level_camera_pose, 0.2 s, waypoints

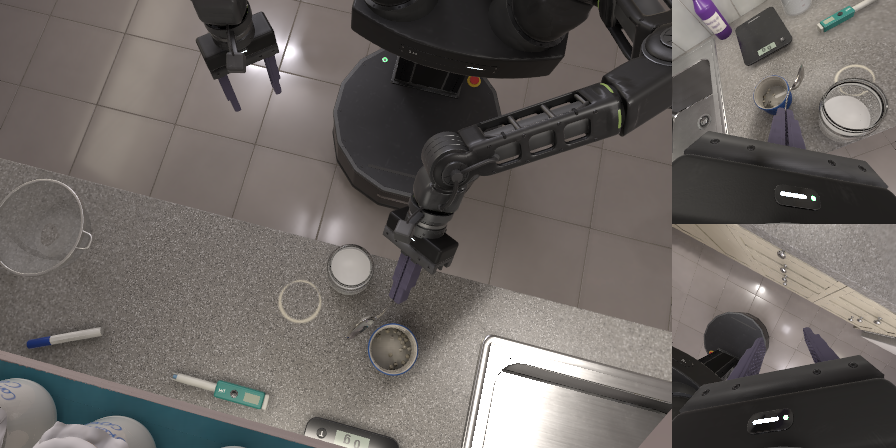R -139 809 416, 7 98 -16, -90 0 -43, 66. L 111 871 75, -19 73 -65, -63 42 66, 2. Camera 968, 0 98 22, 100 0 0
R465702354507598484410500457066 L528718269481573435437542566002

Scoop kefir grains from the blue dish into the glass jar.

L528718269481573435437542566000
